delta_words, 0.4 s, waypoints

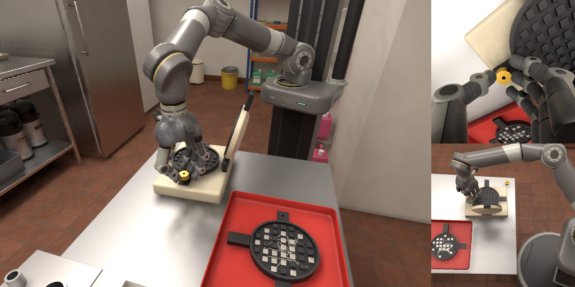R -89 410 542, 4 100 3, 77 -5 64, 23, tips 0 -23 176, 30 19 177, 0 23 179, -30 17 178. Base. Camera 497, 0 51 86, 100 0 0

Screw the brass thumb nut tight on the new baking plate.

R left 1 down 1 away 1 cw 37 close 15t500505498i500498500m500492498r500499499 B500500500
